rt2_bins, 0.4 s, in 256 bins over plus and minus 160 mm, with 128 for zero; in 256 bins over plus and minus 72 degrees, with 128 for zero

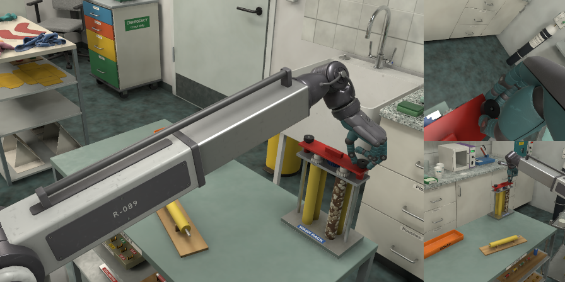R 854 78 274, -1 0 -100, 69 -72 0, 21, tips 17 30 122, 23 66 123, 6 65 123, -8 30 76, -18 32 68. Base. Camera 147 -568 818, 37 79 -49, 91 -41 2

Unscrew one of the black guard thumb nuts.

0 128 128 128 128 128 206 242 128 130 128 127 125 127 129 125 128 128 127 126 128 127 124 128 128 128
